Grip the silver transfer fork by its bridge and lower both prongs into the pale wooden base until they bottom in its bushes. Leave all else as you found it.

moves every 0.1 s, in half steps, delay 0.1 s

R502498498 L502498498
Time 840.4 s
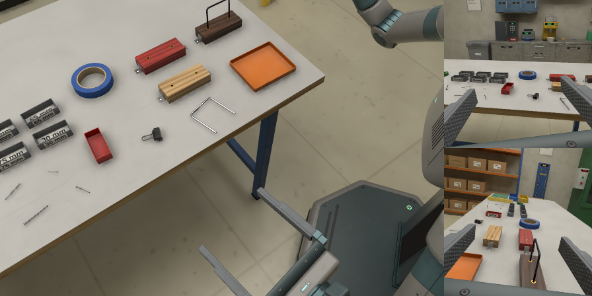C557 R519668499418507444444501583128e631718504 L496657317432507573572485568128e571731266

L497502512498502500500
L488508531494506500493
L475516562486510499500
L463524590480516499492
L458532609476520500500
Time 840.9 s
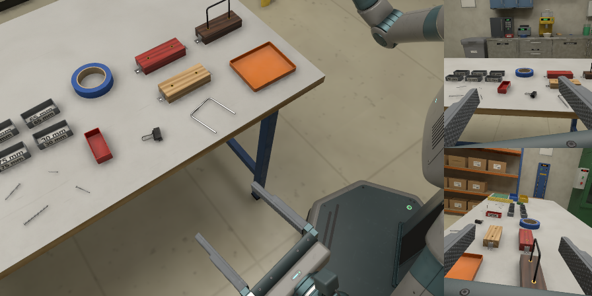C557 R519668498418507444444501583128e631718504 L492659326436512576575489565113e565730266

L455536619474524500489
L457536621474526500500e412470528
L457536621472528500488e407464533
L459538621472528500500e407462541
L459540621472530500488e408458546
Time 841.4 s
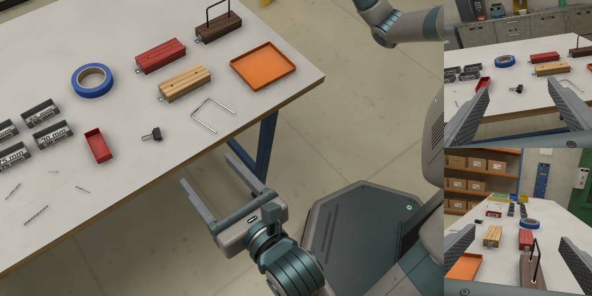C557 R519668498418507444444501583128e631717504 L482667351451528583586500550090e547723272

L461542622472532500500e408458553
L463542620472536502488e409454560
L468542616472538502500e413452568
L470540612472538502488e417450572
L474540604474540500500e422450575
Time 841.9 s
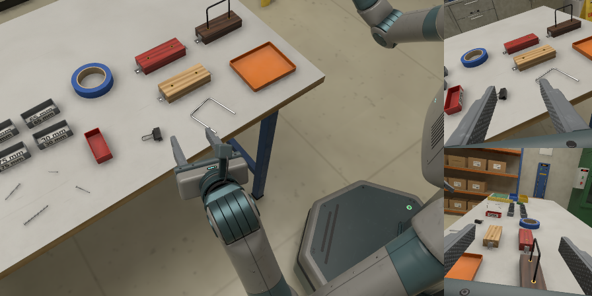C557 R519668498418507444444501583128e631718504 L474677376473545585596509526054e529714284

L477538599474540500490e428450577
L481538591476542500500
L486536585478542500491
L490536578480542501500
L495536572480542501495
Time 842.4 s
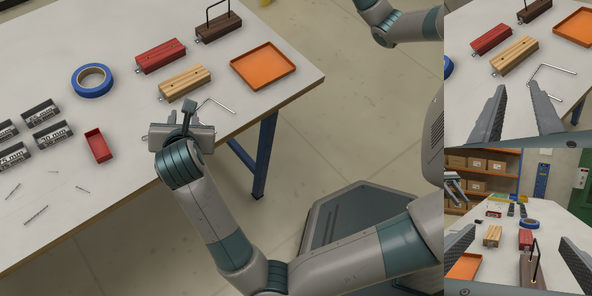C557 R519668499418507444444501583128e631718504 L469685396499559580599510494035e515703300

L497536564482542501500
L500534558482542499500
L504532550484544499500
L509530543484544497500
L513528537486544497500e469438562
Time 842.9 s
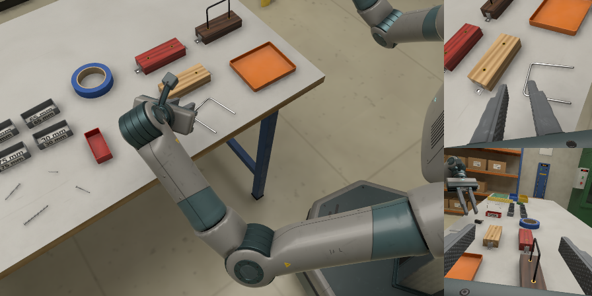C557 R519668499418507444444501583128e631718504 L469693409524569568592506461030e507692315

L516528531488544497497e470434554
L517524521490540497497e475438546
L517520513492532497500e481450537
L512510505496522498500e488464525
hold
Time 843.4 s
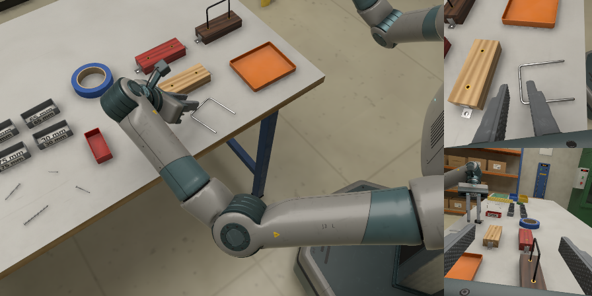C557 R519668499418507444444501583128e631718504 L472698414543572554578500437027e502680324

L502500498
L502500498500500500500
hold
L502498498
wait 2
L502496496
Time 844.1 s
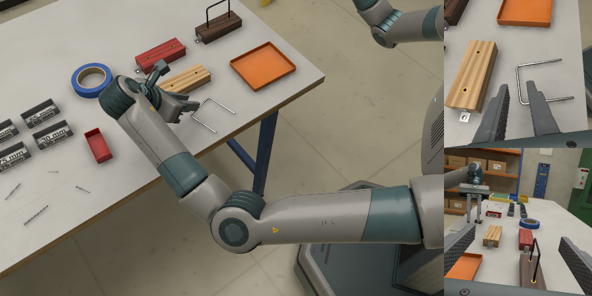C557 R519668499418507444444501583128e631718504 L472698414544572553577500436027e502679324

L502496494
hold
L502496496
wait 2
L513514513e498498500
L522532528e502504502
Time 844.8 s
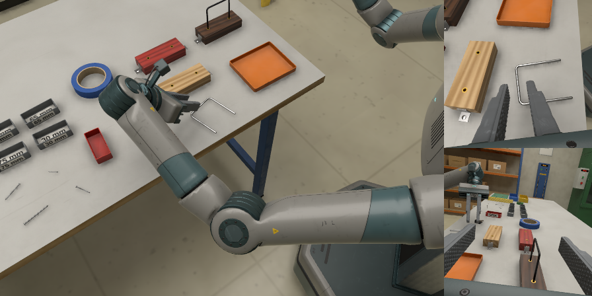C557 R519668499418507444444501583128e631718504 L473698414544572553577500436027e502679324

L531546536
L531546536
L524536526
L515524515
L506514504
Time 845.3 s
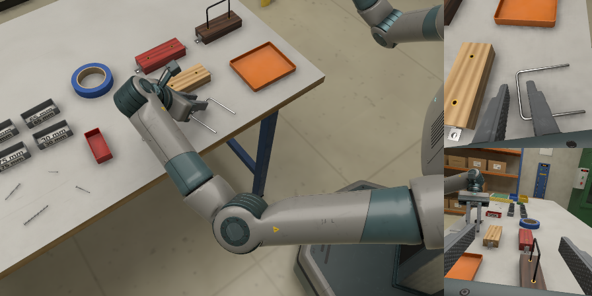C557 R519668499418507444444501583128e631717504 L478707421544572553577500436027e503683325

hold
hold
hold
L502504498500500500473
hold
hold
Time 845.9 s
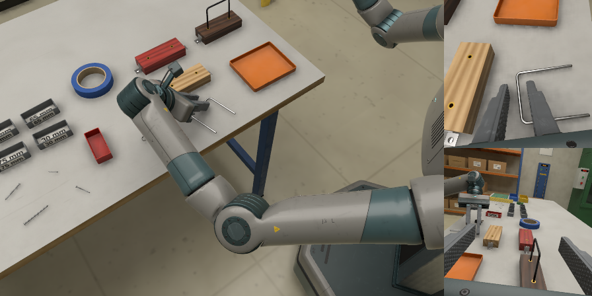C557 R519668499418507444444501583128e631717503 L478708421544572553577500436014e503684325

hold
hold
hold
L502484498504502502500
L502466498508504505500
L502442498519508509500
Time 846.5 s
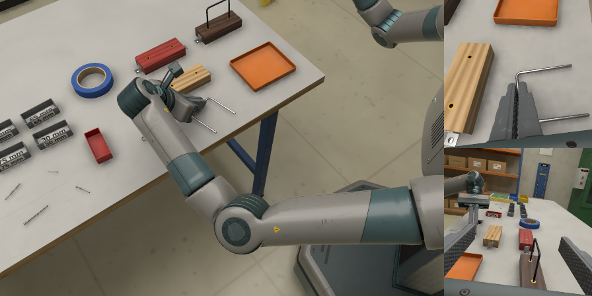C557 R519669499418507444444502583128e631717504 L478706422544572554576502435003e503684325

L500430498531510514500
L500428500539512517500
L496432504541512519500
R500498498 L495434508541514521500
L493438514540512523500
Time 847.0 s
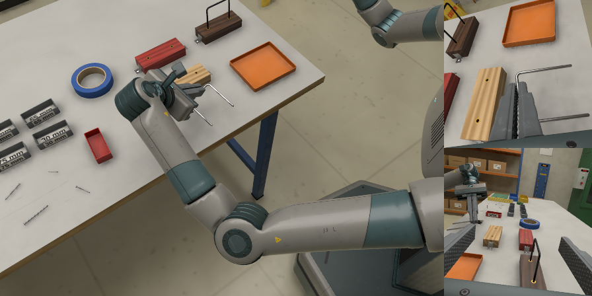C557 R519668499418507444444501583128e631717504 L478692422541562567569528433003e503685320

L493442516540510523500
L491446517538508525500
L489448519538508525500
L486452521538508527500
L486458523538506527500
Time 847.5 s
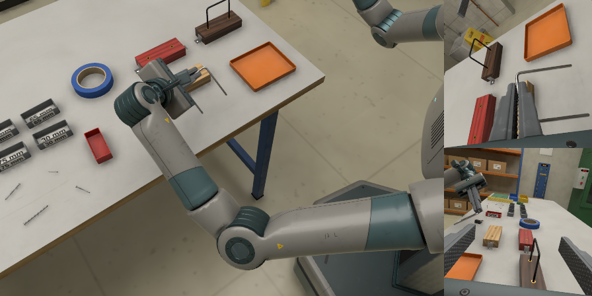C557 R519668499418507444444501583128e631717504 L475680427535546581555560442003e505688319

L488462523538504529500e515532515
L488466523538502529500
L486470523538502531500
L486476523536500531500
L488482523536500531500
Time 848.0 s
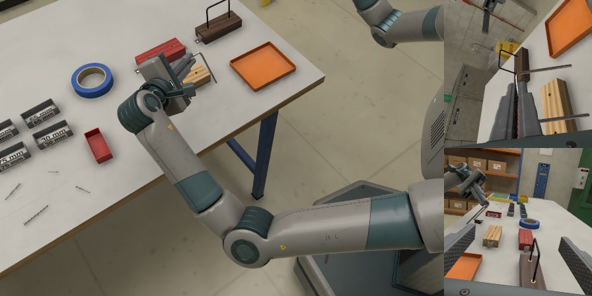C557 R519668499418507444444501583128e631718504 L472674432529532590539582459003e508694322

L488488521536498531500
L489492517534496533500
L491496515534494533500
L493500514534494533500
L495506512534492533500
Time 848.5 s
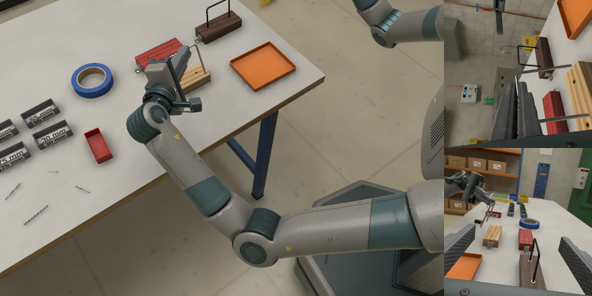C557 R519668499418507444444501583128e631718504 L470673436521514597519596482003e514703324

L495510508532490532500
L498514504526490528500
L500514500519494521500
L500510498511496513500
hold
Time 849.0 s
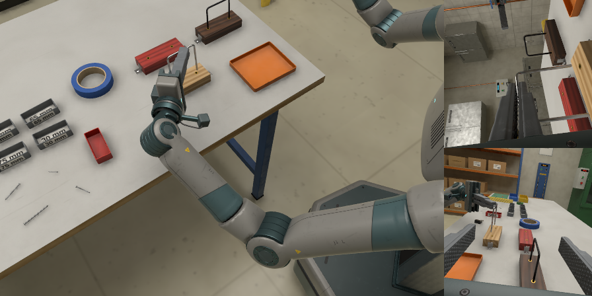C557 R519668499418507444444501583128e631718504 L469676438515501599501600499003e521712326

hold
hold
L502504498
L502510500500502500500
L502512500
L502512500
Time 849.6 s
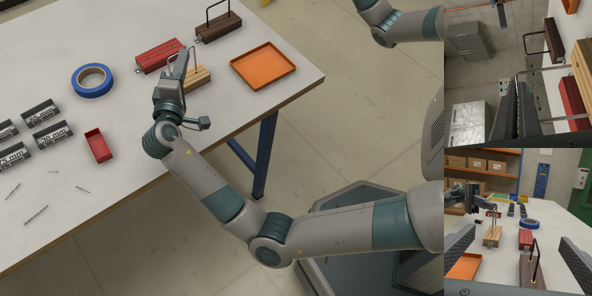C557 R519668499418507444444501583128e631718504 L469678438515500599500600500003e522713326

L502510498
L502512496
L500514496
L500520498
L500520498
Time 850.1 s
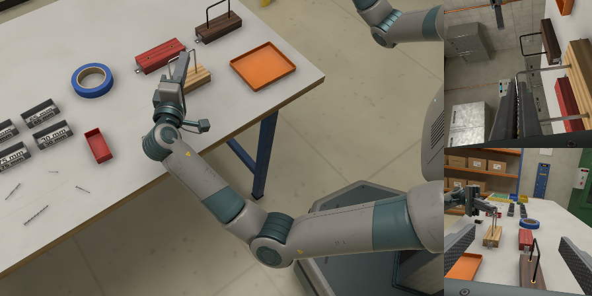C557 R519668499418507444444501583128e631718504 L469681438515500599500600500003e523714326

L502518498
L502514496
L502510498
hold
L502504498
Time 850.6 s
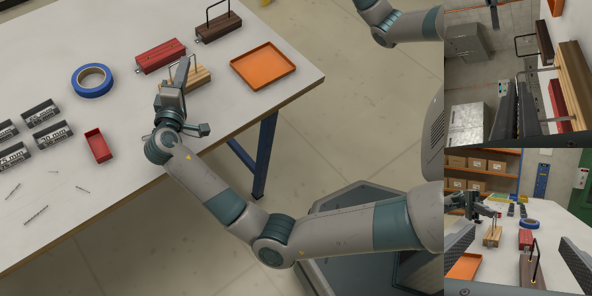C557 R519668499418507444444501583128e631718504 L469684438515500599500600500003e524715326

hold
hold
L502504498500500500525
hold
hold
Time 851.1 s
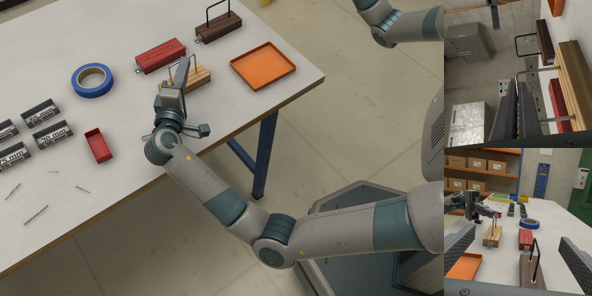C557 R519668499418507444444501583128e631718504 L469684438515499599500600501018e524716326

hold
L501496492494500502500
L499492482488500503500
L496486470476500504500e470468472
L495478460466500506500
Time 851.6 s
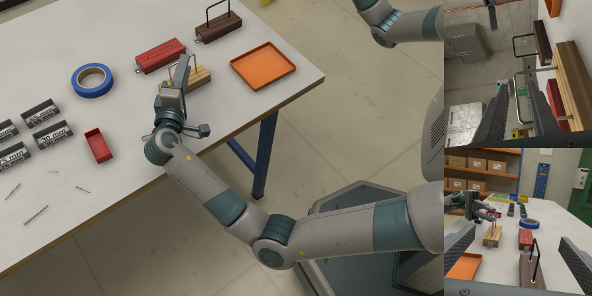C557 R519668499418507444444501583128e631718504 L469684436515506599499600494028e522714324

L493468455457500507500
L495458458453500507500
L497446462451500507500
L496436468451500509500
L496430472453500509500
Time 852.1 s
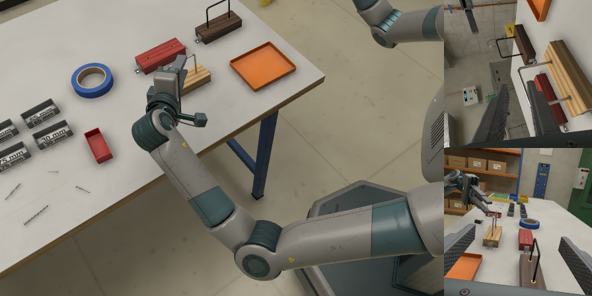C557 R519668499418507444444501583128e631718504 L468677429514535593495594466028e509696316

L497432480459500507500
L499444484470500504500
L501466492482500503500
hold
hold
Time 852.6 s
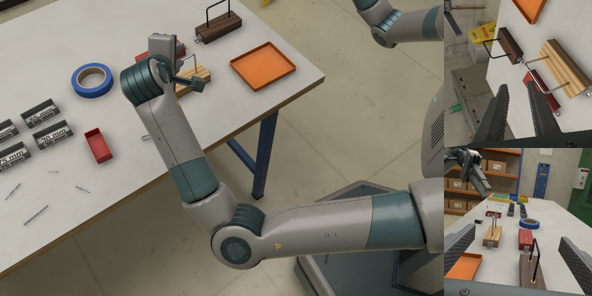C557 R519668499418507444444501583128e631718504 L467666426512556582491583444028e501678317

hold
hold
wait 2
L504500498
hold
hold
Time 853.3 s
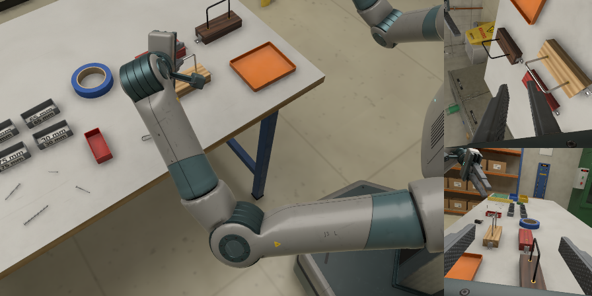C557 R519668499418507444444501583128e631717504 L467666426512557581491582444028e501679317

L502498498
hold
hold
hold
hold
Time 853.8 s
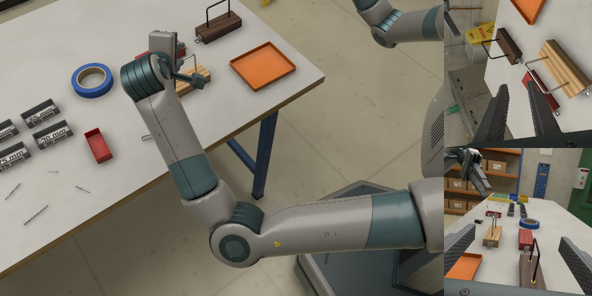C557 R519668499418507444444501583128e631717504 L467666426512557581491582444028e501679318

hold
hold
hold
hold
hold
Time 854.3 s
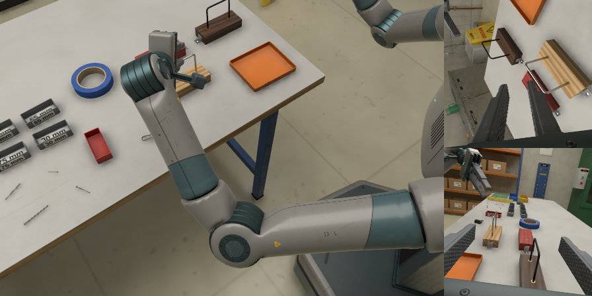C557 R519668499418507444444501583128e631717504 L467666426512557581491582444028e501679318

done
